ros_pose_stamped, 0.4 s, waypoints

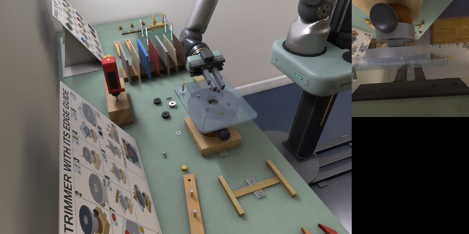R 513 189 158, 0 97 -26, -100 0 -2, 15. Base. Camera 837 805 641, -22 -72 -66, -94 33 -5
pose: {position: {x: 0.5126, y: 0.1893, z: 0.1584}, orientation: {x: -0.567, y: 0.556, z: 0.425, w: 0.435}}
gripper: {position: 0.0148}
base: {forward: 0.0000, left: 0.0000, turn_left: 0.000}

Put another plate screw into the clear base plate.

pose: {position: {x: 0.5154, y: 0.1818, z: 0.1756}, orientation: {x: -0.567, y: 0.556, z: 0.425, w: 0.435}}
gripper: {position: 0.0198}
base: {forward: 0.0007, left: 0.0000, turn_left: 0.000}
